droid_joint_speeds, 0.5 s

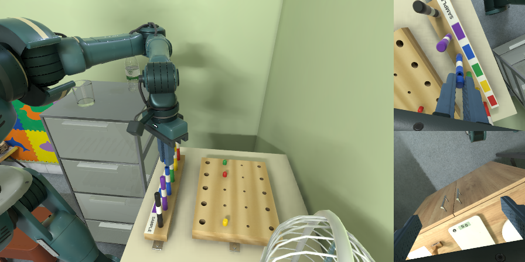R joints -7 118 34 124 128 -94 46, 306 -295 312, 0 0 -100, 0 100 0, 110. L joints 93 72 -95 131 -91 87 -55, 339 271 119, 0 0 -100, -92 40 0, 11. Torso joints 394. Base. Camera 568 -106 483, -31 78 -54, 93 38 2

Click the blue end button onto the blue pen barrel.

[0.00, 0.00, 0.00, 0.00, 0.00, 0.00, 0.00, 0.00, -0.06, -0.01, -0.03, -0.01, -0.07, -0.05, 0.00, 1.00, 0.000, 0.000, 0.000, 0.000]
